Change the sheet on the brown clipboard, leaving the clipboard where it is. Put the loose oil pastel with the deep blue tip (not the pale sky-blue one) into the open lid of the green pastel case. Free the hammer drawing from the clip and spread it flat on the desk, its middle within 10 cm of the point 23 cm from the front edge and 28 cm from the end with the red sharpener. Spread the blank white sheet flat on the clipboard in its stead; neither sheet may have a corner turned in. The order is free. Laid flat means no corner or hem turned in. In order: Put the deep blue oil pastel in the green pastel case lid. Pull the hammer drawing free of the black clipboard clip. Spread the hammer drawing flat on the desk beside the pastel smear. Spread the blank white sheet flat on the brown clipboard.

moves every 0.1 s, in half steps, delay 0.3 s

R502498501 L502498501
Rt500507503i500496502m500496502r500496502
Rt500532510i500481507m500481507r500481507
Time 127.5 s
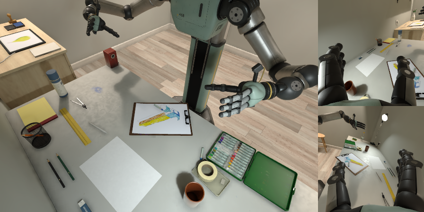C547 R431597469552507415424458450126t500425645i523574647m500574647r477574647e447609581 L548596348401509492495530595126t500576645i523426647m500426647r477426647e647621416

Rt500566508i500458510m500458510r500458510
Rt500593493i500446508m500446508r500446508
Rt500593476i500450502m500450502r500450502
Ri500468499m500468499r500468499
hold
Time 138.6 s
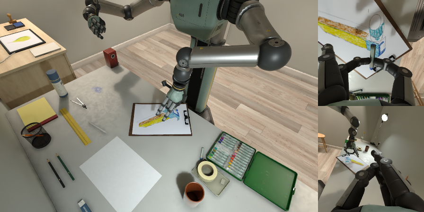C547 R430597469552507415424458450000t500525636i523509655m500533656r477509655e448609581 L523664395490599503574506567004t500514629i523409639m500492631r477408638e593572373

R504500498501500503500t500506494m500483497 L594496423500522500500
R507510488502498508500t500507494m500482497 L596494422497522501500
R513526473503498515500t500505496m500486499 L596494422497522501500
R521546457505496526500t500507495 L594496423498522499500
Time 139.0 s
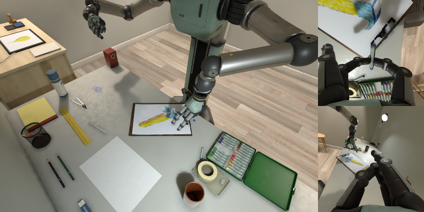C547 R430597469552507415424458450000t500525636i523509655m500533656r477509655e448609581 L543663378490599503584507554004t500514628i523409639m500492631r477408638e617570375

R530564436507494539500t500508493 L594496423498522499500
R533574424508492546500t500506494 L594496423500522500500
R535578421510492547500 L594496423497522501500
R535580421511492548500t500505495 L594496423497522501500e525492512
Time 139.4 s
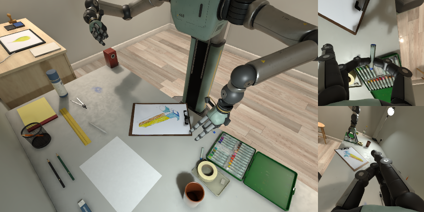C547 R434605461553518417433448446000t500525636i523509655m500532656r477509655e445608579 L564662361490599504592508539004t500514628i523409639m500492631r477408638e635569381

R537580420510492550500 L595494424497524501500e516492509
R537580420510494550500t500508494 L591494423497522501500
R537582420510494550500t500510492 L589498427498520499500
R537580420510492550500t500508494 L579504435498518499500
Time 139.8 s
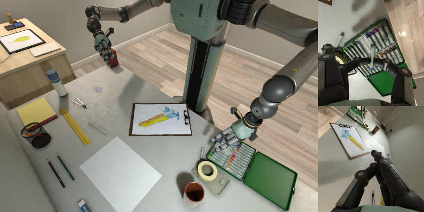C547 R441623444547542423459433438000t500524636i523509655m500532656r477509655e440608567 L585662344490599505597509523004t500514628i523409639m500492631r477408638e643568386

R536580422510492550500m500486498 L565514448498514499500
R537582420510494550500t500509492 L552524459498508499500
R535580423510494547500t500507494 L538534471498504499500
R535580428509494544500 L530538476
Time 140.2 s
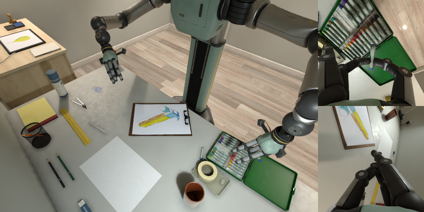C547 R449641426533563429490428432000t500525636i523509655m500533656r477509655e439611550 L603662328490599505599509509004t500514628i523409639m500492631r477408638e643568386

R527576437507496536500m500486499 L526540478
R519568451505498524500 L525540480
R510556467502498513500t500506494 L523536484
R504544477m500486500 L519528488
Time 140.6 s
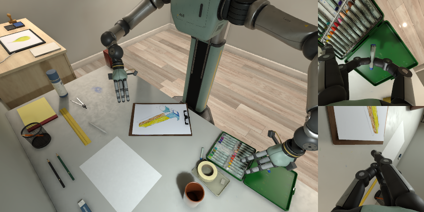C547 R456659409513575435518434427000t500526636i523509655m500533656r477509655e442616532 L612670321491599505599509506004t500514628i523409639m500492631r477408638e638570383

R503530488 L513518494
R501514494 L506510497499500502500
Rm500485499
Rt500508493m500485498
